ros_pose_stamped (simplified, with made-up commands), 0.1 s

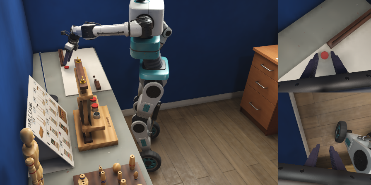R 20 -341 467, 0 0 -100, 0 100 0, 36. L 598 -8 864, 37 -6 -93, -17 -99 0, 45. Base. Camera 34 1715 1728, 2 -84 -54, -100 -4 3
right_pose: {position: {x: 0.0195, y: -0.3407, z: 0.4672}, orientation: {x: -0.001, y: 1.000, z: 0.001, w: 0.001}}
right_gripper: {position: 0.0359}
left_pose: {position: {x: 0.5980, y: -0.0082, z: 0.8644}, orientation: {x: 0.978, y: -0.082, z: 0.189, w: 0.016}}
left_gripper: {position: 0.0452}
base: {forward: 0.0000, left: 0.0000, turn_left: 0.000}

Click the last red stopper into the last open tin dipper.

right_pose: {position: {x: 0.0195, y: -0.3408, z: 0.4672}, orientation: {x: -0.001, y: 1.000, z: 0.001, w: 0.001}}
left_pose: {position: {x: 0.5982, y: -0.0069, z: 0.8644}, orientation: {x: 0.978, y: -0.082, z: 0.190, w: 0.016}}
